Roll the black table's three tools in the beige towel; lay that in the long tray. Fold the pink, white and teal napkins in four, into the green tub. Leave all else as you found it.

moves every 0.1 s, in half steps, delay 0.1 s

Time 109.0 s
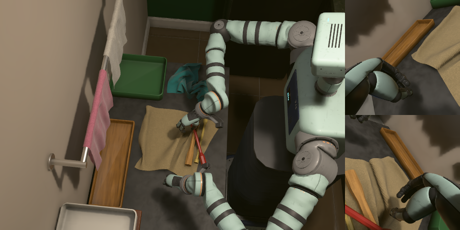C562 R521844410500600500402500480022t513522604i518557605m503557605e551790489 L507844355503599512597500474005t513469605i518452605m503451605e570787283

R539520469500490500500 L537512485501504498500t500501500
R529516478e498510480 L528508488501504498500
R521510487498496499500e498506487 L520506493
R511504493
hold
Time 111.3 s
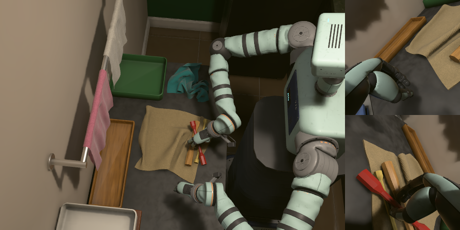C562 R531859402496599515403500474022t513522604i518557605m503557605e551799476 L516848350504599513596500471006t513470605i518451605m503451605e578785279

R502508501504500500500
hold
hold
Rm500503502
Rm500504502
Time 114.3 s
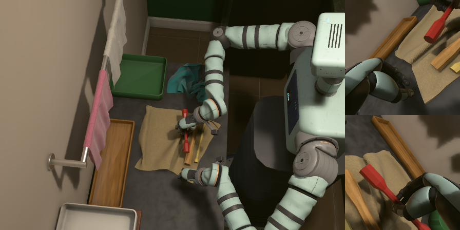C562 R516848411500600502400500495008t513529604i517550605m503550604e551794485 L520855365502600507597500475006t513470605i518451605m503451605e572800288

R459500518496512500500 L508520521495498501500
R459502515497510501500 L508522518495496501500
R461506512499510502500 L507526516495496501500
R466510510499510502500 L506524513
R472510509499510502500 L506522510497498501500
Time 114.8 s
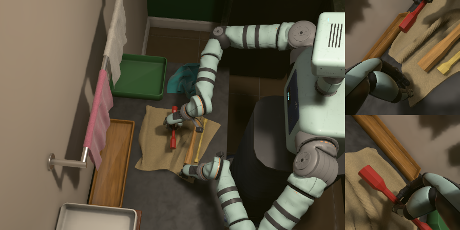C562 R505849415501600500400501505008t512529604i517549605m503550604e551793485 L521862370501600502598500478006t513470605i518451605m503451605e570807294

R478506506e495498488 L503518506497498501500
R486504504502504501500 L502510504497498501500
hold
hold
R501496503t501507498i500495499
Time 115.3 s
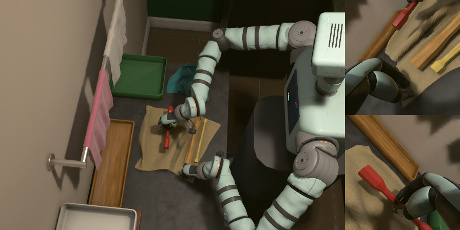C562 R500852416500600500400500510008t512529604i517549605m503550604e550794483 L522865371500600500598500479006t513470605i518451605m503451605e570811296

Lt500500499
hold
L509500501
L515500502
Rt500508498i500495498m500496499 L524500503500498500500
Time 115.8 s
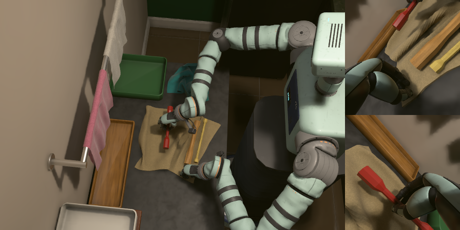C562 R500852416500600500400500510008t513529604i518549605m503550604e550794483 L522865371500600500598500479006t513469604i518451605m503451605e570811296

L530500501t500501501
L531500502500498500500i500501500m500501500
L531500502500498500500t500497499i500504499m500502499
L531500502500498500500t501494498i500506498m500503499
L530500504500498500500t500496499i500504499
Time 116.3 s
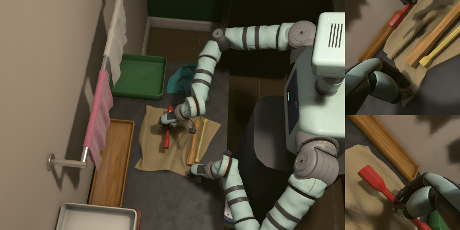C562 R500852416500600500400500510007t512529604i518549605m503549605e550794483 L529865371500600500598500481002t513468604i518453605m503452605e573813295

L530500504500496500500t500499500m500501500e507508500
L531498502t500501501i500501500
L531498502498498499500t500502501
L531500502
L530500504500498500500
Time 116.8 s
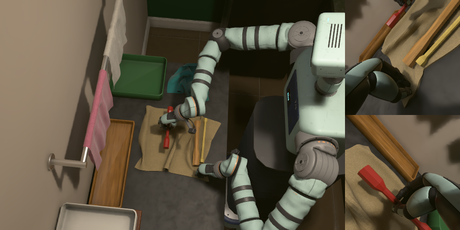C562 R500852416500600500400500510007t512529604i518549605m503549605e550794483 L537865372500600500599500484000t513467604i518454605m503454604e577816295

L530500504t500502500
L528500503501498498500i499500500
L527500502m500500501
L521500500498498499500t500502501
L515500502i501500500
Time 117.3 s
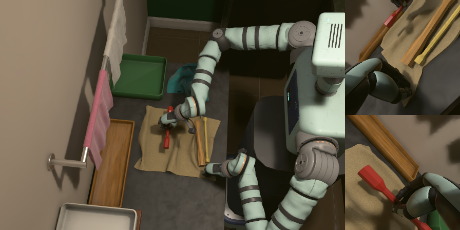C562 R500852416500600500400500510007t512529604i518549605m503549605e550794483 L544865372500600500599500485001t513467603i517454605m503454605e581818295

hold
hold
hold
L506500501
L511500502500498500500
L514500499
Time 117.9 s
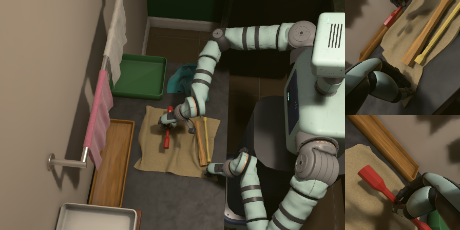C562 R500852416500600500400500510007t512529604i518549605m503549605e550794483 L545865373500600500599500486001t513468604i518454605m503454605e582820296

L516500500
L516500500
L514500499500498500500
L512500500
L509500501
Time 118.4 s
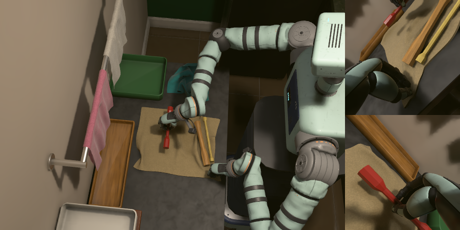C562 R500852416500600500400500510007t512529604i518549605m503549605e550794483 L548865372499600500599500488001t513468604i518454605m503454605e584821296

hold
hold
hold
R497502494 L502494501t500503500i500499500m500498500e492494498
R493506489t501508497 L500486500t500508501i500492501m500492501
R489510484 L495478497501498498500t500514500i500486500m500488500
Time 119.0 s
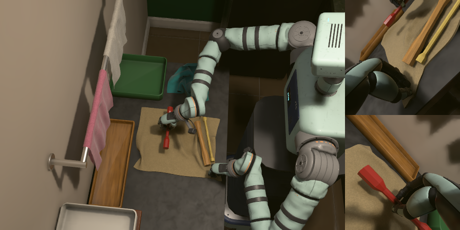C562 R500852416500600500400500510007t512529604i518549605m503549605e550794482 L549865373500600500599500488002t513468604i518454605m503454605e584821296

R486516480 L489472496500496500500t500514500i500485500m500488500
R489518484 L484470495500496500500m500490500
R492518490 L482470494500496500500t500505500m500494500
R494518494 L481472493500494500500
R496518495 L477474491
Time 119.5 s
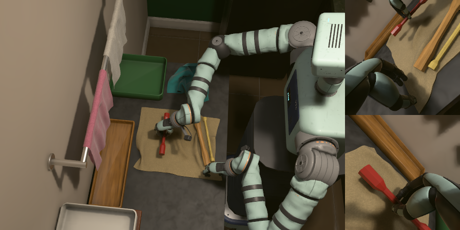C562 R496857411500600500400500510007t513529604i518549605m503549604e550796476 L545858371500600500600500491033t512483604i518438605m503438605e582819295

R499518495 L477476489499496502500
R499516497 L478478487499496502500
R500514500 L477482489500496500500e483480493
R500510500 L480486491500496500500
R502506501 L485488494
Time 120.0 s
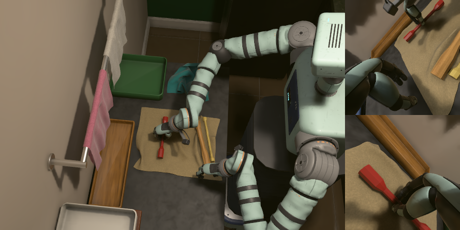C562 R495863410500600500400500510007t513529604i518549605m503549604e551799473 L538853368500600500600500495034t512484604i518437605m503438605e579815294

R502504501 L491492495
L497494498
hold
hold
hold
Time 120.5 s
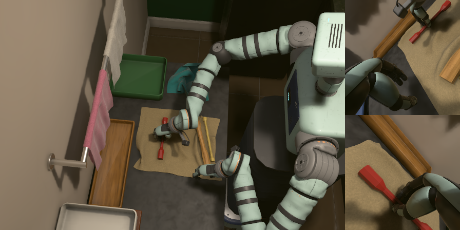C562 R494864410500600500400500510007t513529604i518549605m503549604e551800472 L535851366500600500600500496034t512484604i518437605m503438605e577813293

Rt500504499i500498499m500498499
R503498502t501500500i500499500m500499500
Rt500499500i500501500m500501500
Rt500498500i500502500m500502500
Rt500498500i500503500m500503500
Rt500497500i500503500m500503500
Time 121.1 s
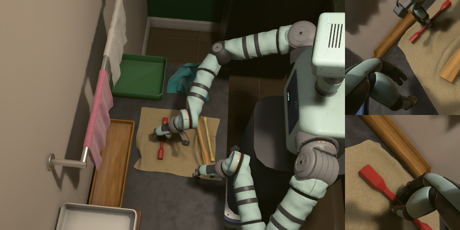C562 R495864410500600500400500510011t513527604i518551605m503551605e551800472 L535851366500600500600500496034t512484604i518437605m503438605e577813293

Rt500495500i500505500m500506500
Rt500495500i500505500
hold
hold
hold
hold
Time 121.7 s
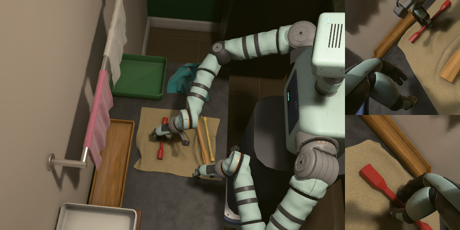C562 R495864410500600500400500510023t513522604i518557605m503557605e551800472 L535851366500600500600500496034t512484604i518437605m503438605e577813293

hold
R502482504 L501496505500498500500
R502464504 L499494509500496500500
R505450507e490472517 L499490518500494500500
R507442516 L499488525499492502500
R513448533500498500500 L499490530499492502500
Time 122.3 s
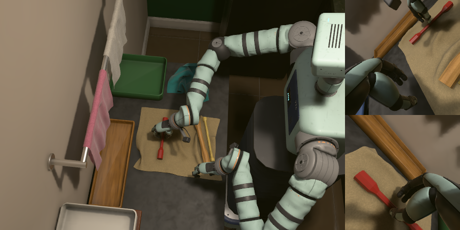C562 R495856411500600500400500510023t513521604i518557605m503557605e550797475 L535850369500600500600500499034t512484604i518437605m503438605e576815295

R517460550500496500500 L501492531500492500500
R522470557498496499500 L502494529500494500500
R525476561499496497500 L503494527500494500500
R525482561501496498500 L504494525500494500500
R525484561 L502494524499496502500e489514531
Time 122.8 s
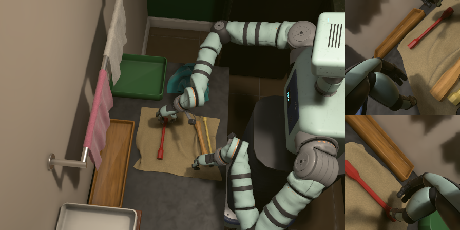C562 R500847425500600499400500506023t513521604i518557605m503557605e552791490 L535849376500600500600500506034t512484604i518437605m503438605e573823305

R527488560500498500500 L501496526499496502500e490514533
R530492559501496498500 L502498529500494500500e493520540
R533494559501494498500 L504498537500494500500e494522545
R539496556500494500500 L503498541500494500500
R544498551500494500500 L502500543500494500500
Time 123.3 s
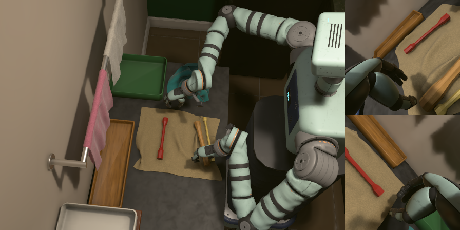C562 R507845441500600500400500502023t513521604i518557605m503557605e560788507 L535849385500600500599500511034t512484604i518437605m503438605e571828316

R546500548501496498500 L504504544500494500500
R548498544501496498500e538482546 L503506546
R550498541501494498500e539480544 L503508546502496501500
R547496535500494500500 L502506543501496503500
R542496527500496500500 L502506536499496502500e494504538
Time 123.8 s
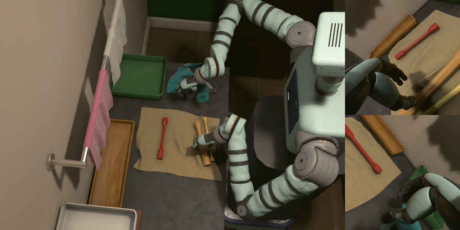C562 R520845454500600500400500497023t513521604i518557605m503557605e571784521 L535851397500600500599500516034t512484604i518437605m503438605e572834331

R533496519 L503504527500496500500
R523498511501498498500 L502502520
R513498505
hold
hold
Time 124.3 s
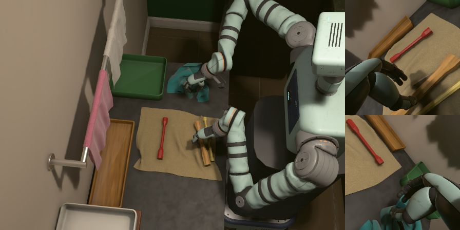C562 R527845458500600500400500495023t513521604i518557605m503557605e578782526 L535853403500600500598500518034t512484604i518437605m503438605e571835339

hold
hold
L503498499
R502496497
R500496496
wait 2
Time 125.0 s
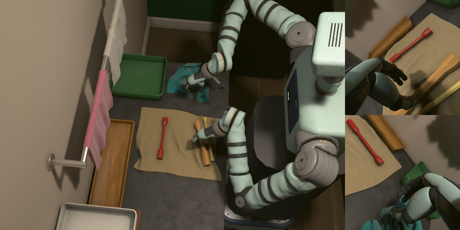C562 R527845458500600500400500495023t513521604i518557605m503557605e578782526 L535853403500600500598500518034t512484604i518437605m503438605e571835338

hold
L501502498t500498500i500502500m500501500
L503510499t501495500m500502500
L503518499502500501500t500497500
L503522499t500498500
L503522499503498499500t500495499i499504499m500502499
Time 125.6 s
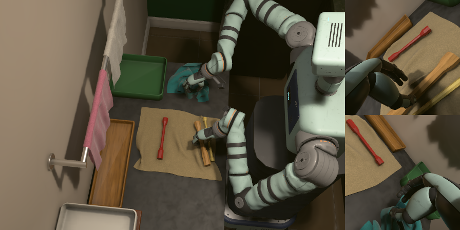C562 R526845458500600500400500495023t513521604i518557605m503557605e577782526 L535855404500600500598500518030t513481604i518439605m503439605e570834337

L503524499t500499500i499500500m500501500e489492491
L503522499t500496499i500502500m500502500
L503518499t500501501i500500501
L502510501t500498500i500501500m500501500
L502506501t500502500
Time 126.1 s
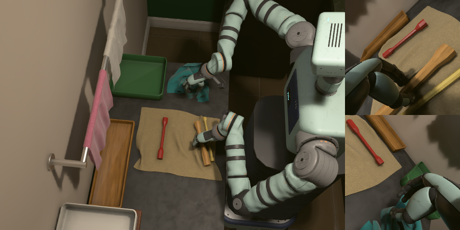C562 R526845458500600500400500495023t513521604i518557605m503557605e577782526 L535862404500600501598500519024t513478604i518441605m503441605e568833335

L503502499
Lt500502500
hold
hold
hold
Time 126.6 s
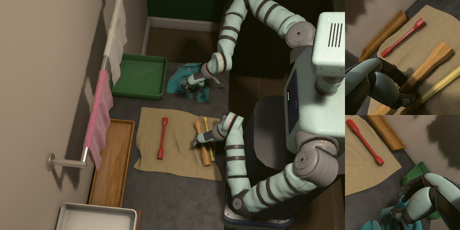C562 R526845458500600500400500495023t513521604i518557605m503557605e577782526 L535863404500600501598500519026t513480604i517442605m503441605e568832335

hold
L500498496
hold
L502498497
hold
